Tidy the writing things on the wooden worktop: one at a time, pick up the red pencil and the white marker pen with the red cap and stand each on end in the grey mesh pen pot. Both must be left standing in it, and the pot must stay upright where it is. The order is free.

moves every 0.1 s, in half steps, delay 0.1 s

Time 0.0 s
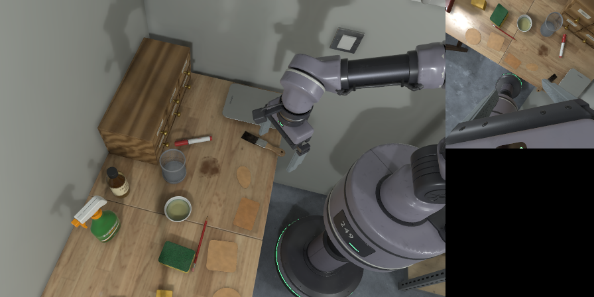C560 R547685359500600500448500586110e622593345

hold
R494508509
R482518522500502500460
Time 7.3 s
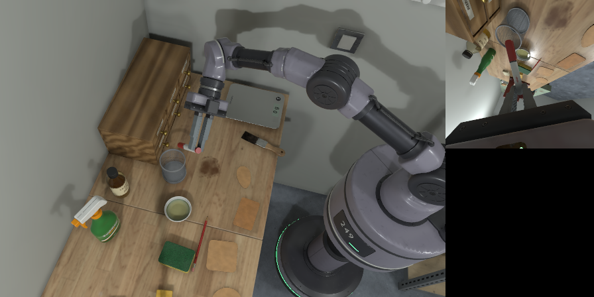C560 R494709370477557421589546508015e574647384

R466484492481528487500
R464486495482528489500
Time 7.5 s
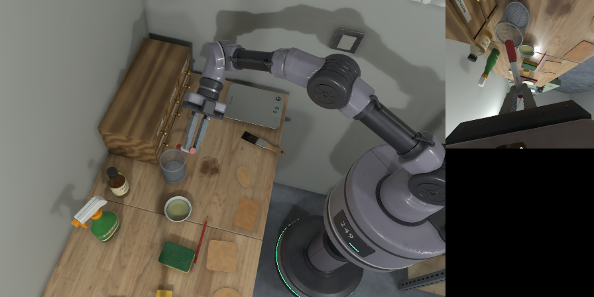C560 R491707369471553420591541494015e575646383

R465490497482530489500
R465492499481530487500
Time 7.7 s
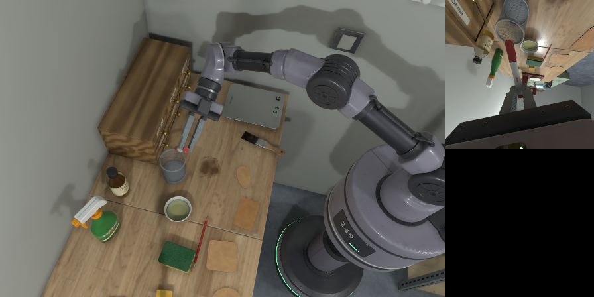C560 R487705368465549420592536482015e574646383

R464492501481528487500
R464496503481528487500
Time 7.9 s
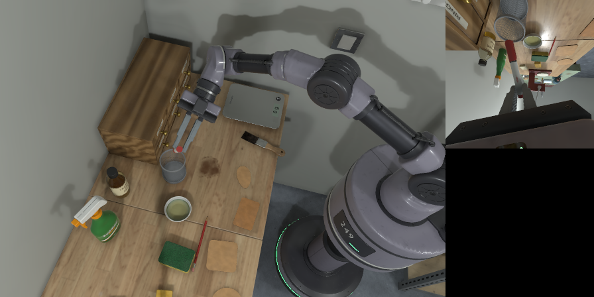C560 R483705368459545421591529469015e574646383

R464500505481530487500
R465500507481530487500
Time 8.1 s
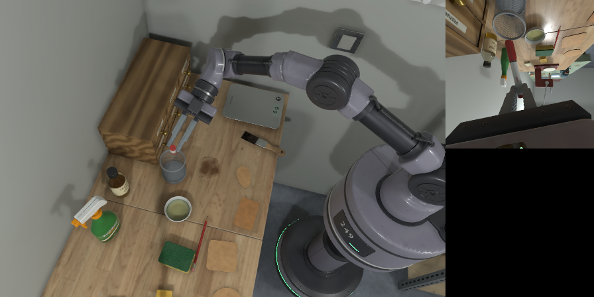C560 R479704368453541422588522458015e574646383

R467504509481530487500
R469506510483530487500
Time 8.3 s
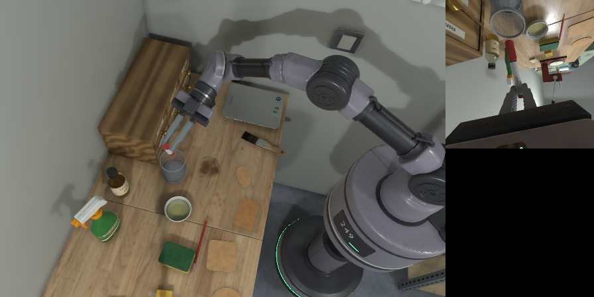C560 R475704369446538425584513447015e574646382

R473508507486524491500
R480510502491516494500
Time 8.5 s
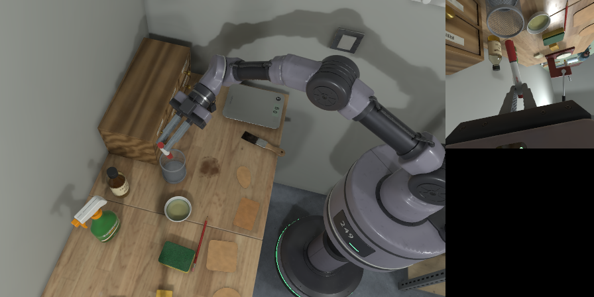C560 R471705370440535428578505437015e574646382

R488508500495508497500
hold
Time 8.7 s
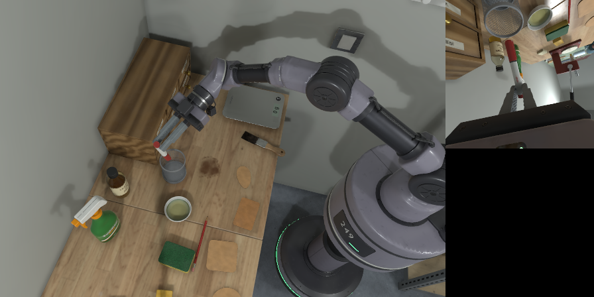C560 R469706370436534431574500432015e573646381

hold
hold
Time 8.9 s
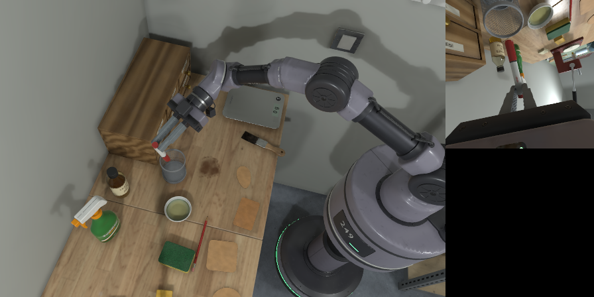C560 R468706370436534431573500432015e573646381

R506516499
R510532500
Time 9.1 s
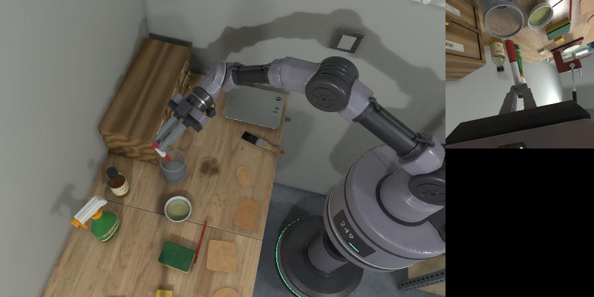C560 R468706370436534431573500432015e573646381

R511546504
R512558508
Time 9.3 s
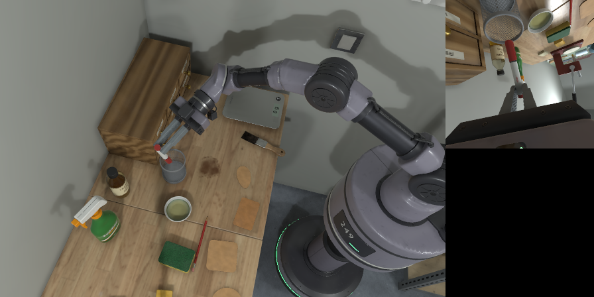C560 R470711370436534431573500432015e573647382

R510564510
R510564510
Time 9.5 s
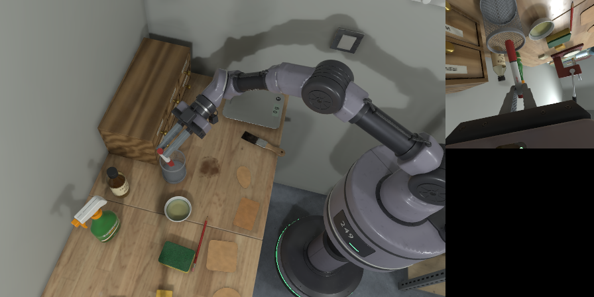C560 R471718371436534431573500432015e572651383

R507558507
R505552503
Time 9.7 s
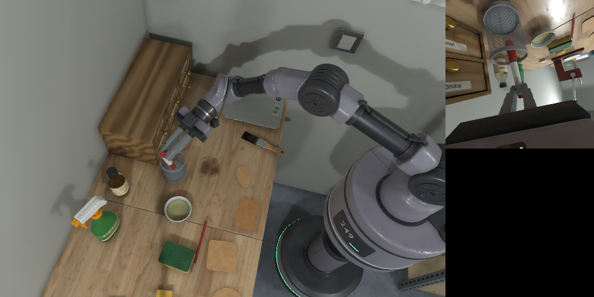C560 R472725372436534431573500432015e572655384

R502544502
R502534502
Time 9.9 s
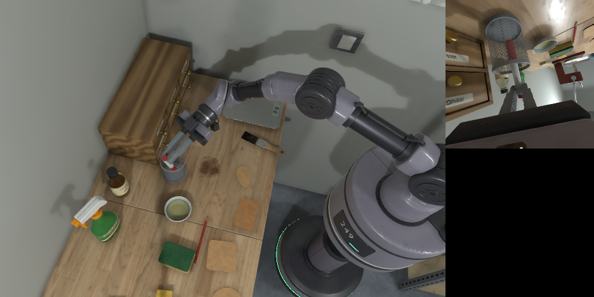C560 R472730372436534431573500432015e571660385

R502522502
R502514502500502500517
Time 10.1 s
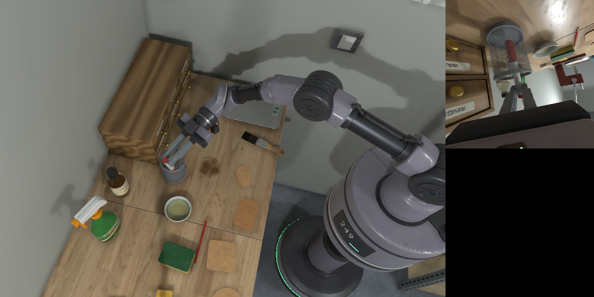C560 R473733373436534431573500432015e571663386

R502508502
hold
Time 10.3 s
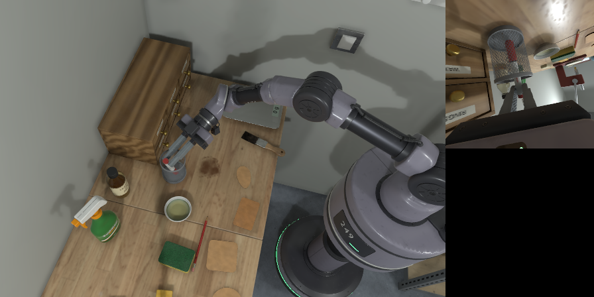C560 R473735373435534432573500431015e571663386

hold
hold
